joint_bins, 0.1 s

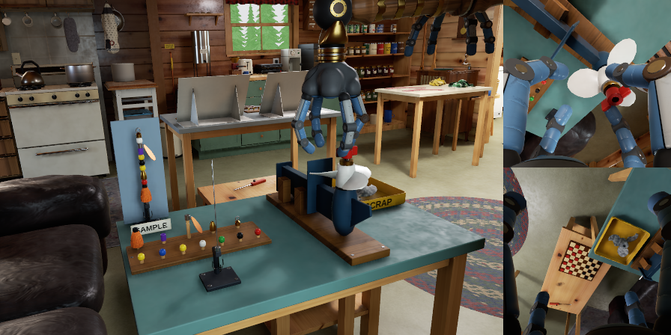R joints 14 89 -79 83 88 -101 -21, 717 53 423, 0 0 -100, 0 100 0, 195, tips 0 -110 179, 109 0 179, 0 109 179, -109 0 179. L joints -37 82 103 129 -75 -85 12, 475 422 230, 0 0 -100, 28 -96 0, 74, tips 0 47 179, 47 0 179, 0 -47 179, -50 3 179. Torso joints 415. Camera -388 605 439, 96 0 -29, -2 -100 -3

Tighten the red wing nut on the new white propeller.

128 128 128 128 128 128 128 255 128 128 128 128 128 128 128 128 128 128 128 128 129 129 127 122 126 129 138 97 128 128 128 128 128 128 128 128 128 129 127 128 128
